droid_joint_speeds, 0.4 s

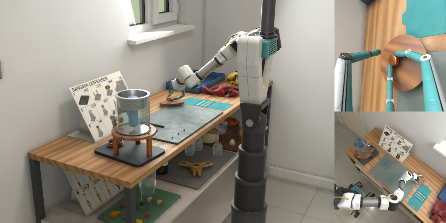R joints 77 56 -121 73 28 -41 -72, 723 -607 53, 55 -46 -70, -54 44 -72, 39, tips 0 -34 199, 19 10 200, -19 10 200. Torso joints 454. Base. Camera -501 1692 846, 45 -83 -32, -88 -48 -1

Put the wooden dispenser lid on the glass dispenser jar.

[0.00, 0.00, 0.00, 0.00, 0.00, 0.00, 0.00, 0.88, 0.000, 0.000, 0.000, -0.034, -0.010, -0.010, 0.032, -0.009, -0.009, 0.000, 0.000, 0.000, 0.000]
